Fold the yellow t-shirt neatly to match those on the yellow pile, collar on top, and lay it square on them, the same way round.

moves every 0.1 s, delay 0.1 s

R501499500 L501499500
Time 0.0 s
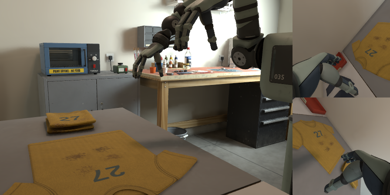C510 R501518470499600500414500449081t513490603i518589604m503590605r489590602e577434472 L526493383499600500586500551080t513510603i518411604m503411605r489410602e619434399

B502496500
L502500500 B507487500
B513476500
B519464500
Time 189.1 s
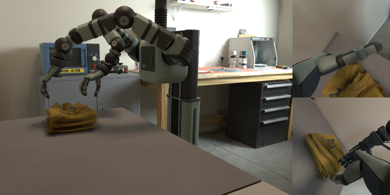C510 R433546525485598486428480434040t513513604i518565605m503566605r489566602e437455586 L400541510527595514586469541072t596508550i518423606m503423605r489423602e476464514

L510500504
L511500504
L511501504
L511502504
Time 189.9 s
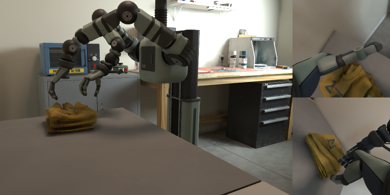C510 R433546525485598486428480434040t513513604i518565605m503566605r489566602e437455586 L408543514528595514586469541072t596508550i518423606m503423605r489423602e480459511

L509510503
L507512502
L504512501
L501510500
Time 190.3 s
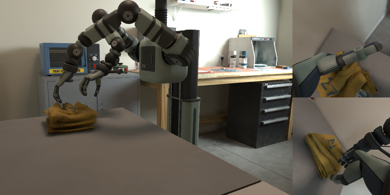C510 R433546525485598486428480434040t513513604i518565605m503566605r489566602e437455586 L411548515528595514586469541072t596508550i518423606m503423605r489423602e480459509

L498508500
L497507500
L496505499
L495503498
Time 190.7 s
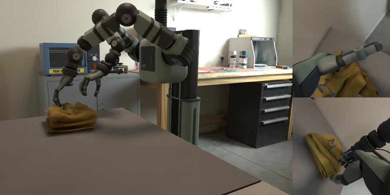C510 R433546525485598486428480434040t513513604i518565605m503566605r489566602e437455586 L411552515528595514586469541072t596508550i518423606m503423605r489423602e478462509

L494502498
L493501498
L494501498
L495501498
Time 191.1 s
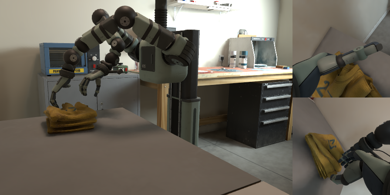C510 R433546525485598486428480434040t513513604i518565605m503566605r489566602e437455586 L407553513528595514586469541072t596508550i518424606m503423605r489423602e477464510

L495500498
L496500499
L497500499
L496500499
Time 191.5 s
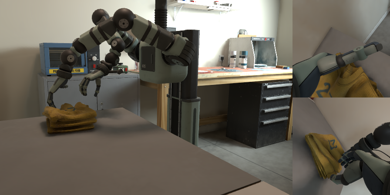C510 R433546525485598486428480434040t513513604i518565605m503566605r489566602e437455586 L405554512528595514586469541071t596508550i518424606m503424605r489423602e475466511

L497500499
L498500499
L499500500
hold
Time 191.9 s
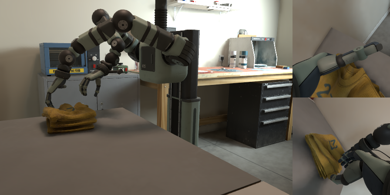C510 R433546525485598486428480434040t513513604i518565605m503566605r489566602e437455586 L403554512528595514586469541071t596508550i517424606m503424605r489424602e474468512

hold
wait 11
Re508494497
Re515488496
R500499500501501499500
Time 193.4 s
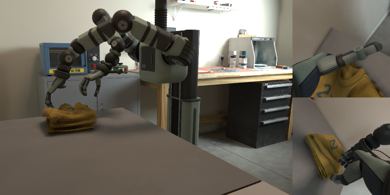C510 R433546525485598486428480434040t513513604i518565605m503566605r489566602e439454585 L403554512528595514586469541071t596508550i517424606m503424605r489424602e474468512

R496499498502501498500
R492500497503502496500
R490501497504503495500
R490501496505503494500
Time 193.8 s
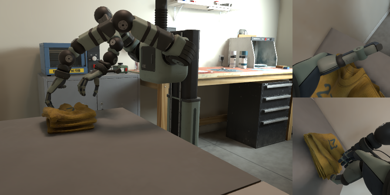C510 R431546524488599489426484435040t513513604i518565605m503566605r489566602e440452586 L403554512528595514586469541071t596508550i517424606m503424605r489424602e474468512

R491502495505504493500
R491502495505504493500
R491503496506504493500
R492505497505504493500
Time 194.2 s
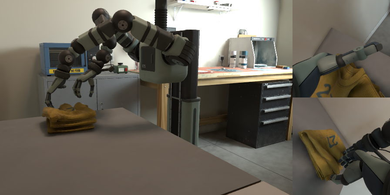C510 R428547523496600497422495438040t513513604i518565605m503566605r489566602e437454587 L403554512528595513586469541071t596508550i517424606m503424605r489424602e474468512

R493508497504503495500
R494509497503503496500
R497511498503502497500
R499511499502501498500
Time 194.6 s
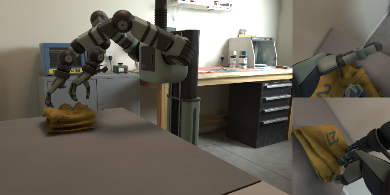C510 R424550521506600504418508443040t513513604i518565605m503566605r489566602e435458586 L403554512528595513586469541071t596508550i517424606m503424605r489424602e474468512

R500510500
R500508501
R500507501
R501505501
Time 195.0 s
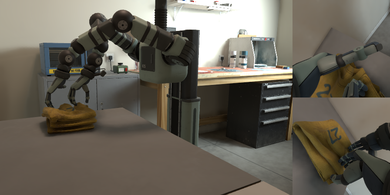C510 R423555521508599506418510444040t513513604i518565605m503566605r489566602e434461584 L403554512528595514586469541071t596508550i517424606m503424605r489424602e474468512

R501502500
R501500500
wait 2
R501500500t500503500i500496500m500496500r500497500
R500501500t500505500i500495500m500495500r500495500
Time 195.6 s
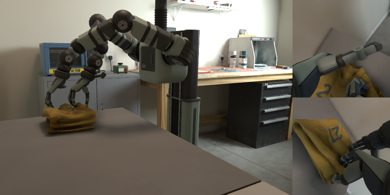C510 R423557521508599506418510444040t513513604i518565605m503566605r489566602e434462583 L403554512528595514586469541071t596508550i517424606m503424605r489424602e474468512

R500502500i500495500m500495500
Rt500504500i500495500m500495500r500495500
Rt500504500i500495500m500495500r500495500
Ri500495500m500495500r500495500
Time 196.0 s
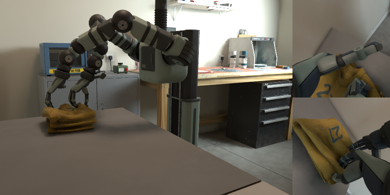C510 R423557520508599506418510444029t513518604i518559605m503560605r489561602e434462583 L403554512528595514586469541071t596508550i517424606m503424605r489424602e474468512

Rt500504500i500495500m500494500r500495500
Rt500504500i500495500m500494500r500495500
Rt500504500i500495500m500494500r500495500
Rt499504500i500494500m500494500r500495500
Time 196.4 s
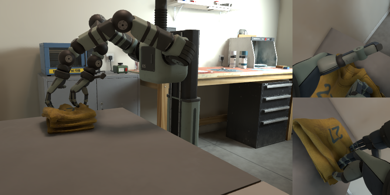C510 R423557520508599506418510444019t513522604i518553605m503553606r489555602e434462583 L403554512528595514586469541071t596508550i517424606m503424605r489424602e474468512

Rt499504500i500494500m500494500r500495500
Rt500505500i500494500m500494500r500495500
Rt500505500i500494500m500494500r500495500
Rt500505500i500493499m500494499r500495500
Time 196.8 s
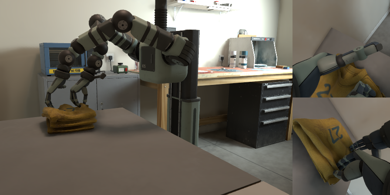C510 R423557520508599506418510444007t512527605i518547606m503546606r489549602e434462583 L403554512528595514586469541071t596508550i517424606m503424605r489424602e474468512

Rt500506500i500493498m500493499r500495500
Rt500507500r500495500
Rt500506499m500497499r500494500
Rt501512496i499493497m501496497
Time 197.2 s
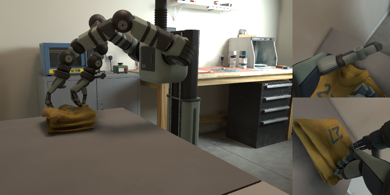C510 R423557520508599506418510444002t512527606i519542606m503541607r489542602e434462583 L403554512528595514586469541071t596508550i517424606m503424605r489424602e474468512

Rt501516494i498490496m501494496
Rt502517494
hold
hold
hold
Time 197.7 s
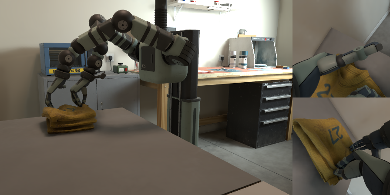C510 R423557520508599506418510444001t512528605i518542605m503542606r489538602e434462583 L403554512528595514586469541071t596508550i517424606m503424605r489424602e474468512

R502499501
R503497502499500501500 L502500501
R503496502 L503500501
R503497502498500501500 L504499502
R504498503498500502500 L504500502
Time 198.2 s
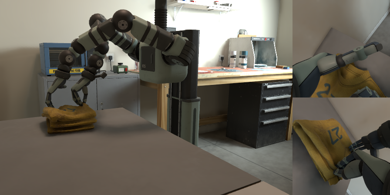C510 R424556521507600505418509444001t512528605i518542605m503542606r489538602e434461583 L404554512528595513586469541071t596508550i517424606m503424605r489424602e475467512

R505498503498500503500 L504500502
R505499503498500503500 L504500502
R505500503498500503500 L504500502
R505500503498500503500 L504500502
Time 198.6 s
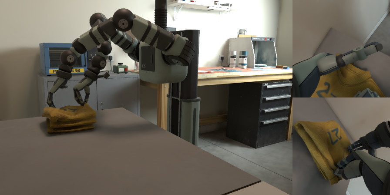C510 R425556522503600502418504443001t512528605i518542605m503542606r489538602e434460584 L405554513528595513586469541071t596508550i517423606m503424605r489423602e475466511

R505499503498500503500 L504500501
R505499503499500502500 L504500501
R504499502499500502500 L504499502
R504500502499500502500
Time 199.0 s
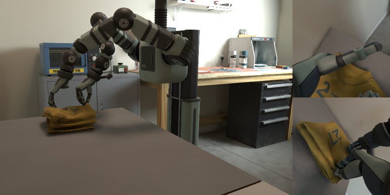C510 R427556523499600499418499443001t512528605i518542605m503542606r489538602e436460583 L406554513528595514586469541071t596508550i517423606m503424605r489423602e476466511

R504500502499501502500 L502500501
L502500501
hold
hold
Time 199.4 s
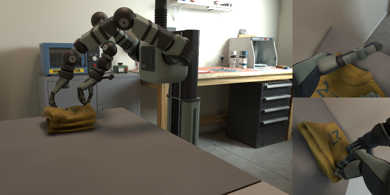C510 R428556523497600498417497444001t512528605i518542605m503542606r489538602e437459581 L407554514528595514586469541071t596508550i517423606m503424605r489423602e476465511

hold
R501499501
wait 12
L501495500
L501490500
R500500500 L500488499499500500500
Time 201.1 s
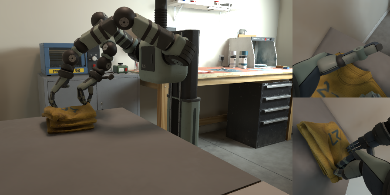C510 R428556523497600498417497444001t512528605i518542605m503542606r489538602e437459582 L407553513528595514586469541071t596508550i517423606m503424605r489423602e476465511

L498488498
L493489496
L489489494
R500500500 L487492492
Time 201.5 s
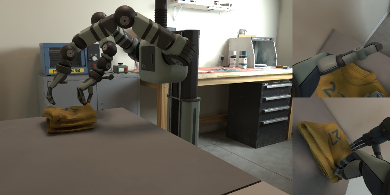C510 R428556523497600498417497444001t512528605i518542605m503542606r489538602e437460581 L404548512528595513586469541071t596508550i517423606m503424605r489423602e477463512

L485495491
L485498491
R500499500 L485499491
L486501491
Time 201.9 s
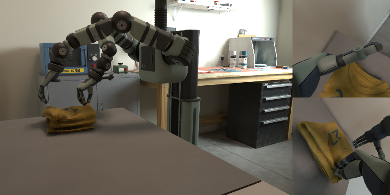C510 R427556523497600498417497444001t512528605i518542605m503542606r489538602e437460581 L397546508529595513586469541071t596508550i517423606m503424605r489423602e473468514

R500500500 L487502492
L488502493
L489503494
L491504494
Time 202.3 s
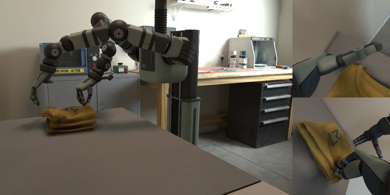C510 R427557523497600498417497444001t512528605i518542605m503542606r489538602e437460581 L391547504529595513586469541071t596508550i517423606m503424605r489423602e469477517

L493504495
L497502498
hold
hold
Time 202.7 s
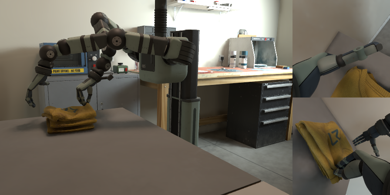C510 R427557523497600498417497444001t512528605i518542605m503542606r489538602e437460581 L388549502529595513586469541071t596508550i517423606m503424605r489423602e467485519

hold
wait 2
L503499500
hold
hold
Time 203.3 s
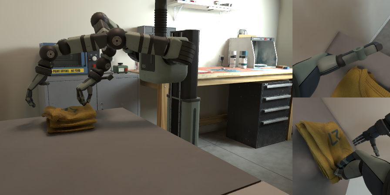C510 R427557523497600498417497444001t512528605i518542605m503542606r489538602e437460581 L388549502528595513586469541071t596508550i517423606m503424605r489423602e467485519

hold
Li500511500m500510500r500512500
Li501511501m499507502r498510501
Li502507501m499506502r498509501
Li501506501m499506502r499508501
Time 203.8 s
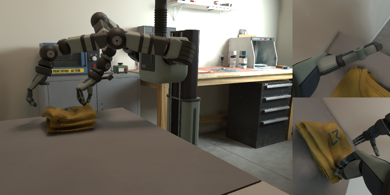C510 R427557523497600498417497444001t512528605i518542605m503542606r489538602e437460581 L388549502528595513586469541064t596508550i518432606m503430606r489432603e467484519

Li500507501m500508501r500508500
Li499508500m500508500r501509500
Li499509499m501509499r501509499
Li499510499m501509499r501509499
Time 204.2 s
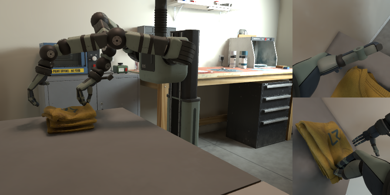C510 R427557523497600498417497444001t512528605i518542605m503542606r489538602e437460581 L388549502528595513586469541058t596508550i519438607m502437608r488440603e467484519

Li500509499m501509499r501508499
Li500507499m500509499
Lm500506499
hold
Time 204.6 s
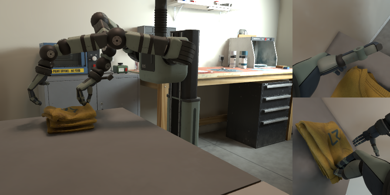C510 R427557523497600498417497444001t512528605i518542605m503542606r489538602e437460581 L388549502528595513586469541045t596508550i518450606m503449606r489451602e467484519

hold
L502501500
L501504499
L501506499500500501500
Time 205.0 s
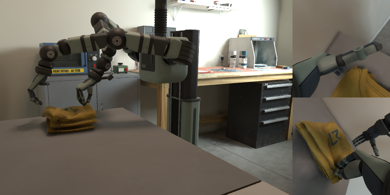C510 R427557523497600498417497444001t512528605i518542605m503542606r489538602e437460581 L388549502528595513586469541043t596508550i518452606m503452606r489452602e467485519

L501507499
L502507499
L502508499501500500500
L502509499
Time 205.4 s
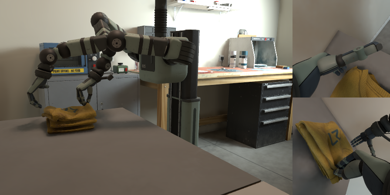C510 R427557523497600498417497444001t512528605i518542605m503542606r489538602e437460581 L387553501528595513586469541043t596508550i518452606m503452606r489452602e467487518

L502510500
L502509500
L503508501
L506506502
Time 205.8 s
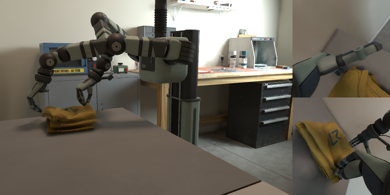C510 R427557523497600498417497444001t512528605i518542605m503542606r489538602e437460581 L387557501528595514586469541043t596508550i518452606m503452606r489452602e466490518

L508504502
L509502503
L509500504
L509499504
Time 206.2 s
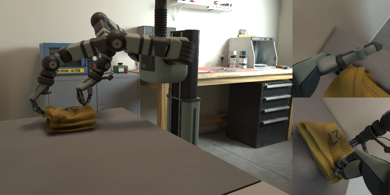C510 R427557523497600498417497444001t512528605i518542605m503542606r489538602e437460581 L390559502528595514586469541043t596508550i518452606m503452606r489452602e467487516

L508498504
L507498503
L507498503
L507498503
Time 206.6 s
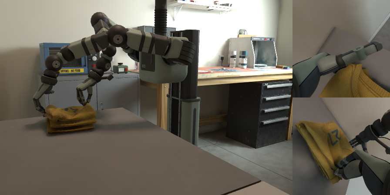C510 R427557523497600498417497444001t512528605i518542605m503542606r489538602e437460581 L392559503528595514586469541043t596508550i518452606m503452606r489452602e468482514

L506497503
hold
hold
hold
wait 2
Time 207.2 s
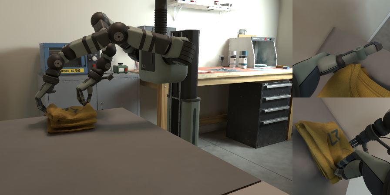C510 R427557523497600498417497444001t512528605i518542605m503542606r489538602e437460581 L394558504528595514586469541043t596508550i518452606m503452606r489452602e469479514

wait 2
L501500501
hold
L503500501
L504500502
L504499502
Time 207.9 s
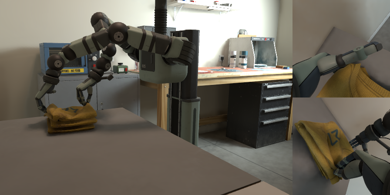C510 R427557523497600498417497444001t512528605i518542605m503542606r489538602e437460581 L394558504528595514586469541043t596508550i518452606m503452606r489452602e469479514

L504500502
L505500502
L505499502
L506499503
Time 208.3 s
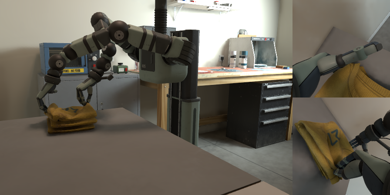C510 R427557523497600498417497444001t512528605i518542605m503542606r489538602e437460581 L395558505528595514586469541043t596508550i518452605m503452606r489452602e470478513

L506499503
L505499503
L505499503
L505499503
